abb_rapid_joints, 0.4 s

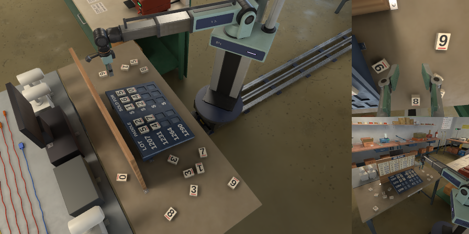R joints 46 91 158 158 1 -88 -8, 605 -561 111, 6 -3 -100, -61 -79 -1, 46. Torso joints 682. Base. Camera 1271 192 1100, -47 -23 -85, -44 90 0
MoveAbsJ [45.6,91.2,157.8,157.8,1.1,-87.8,-7.9], vmax, fine, tool0;
g_MoveTo 45.8;
Set_torso [681.6];
Set_base [0.0,0.0,0.0];

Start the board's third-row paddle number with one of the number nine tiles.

MoveAbsJ [50.8,88.2,188.6,188.6,0.4,-87.8,-9.8], vmax, fine, tool0;
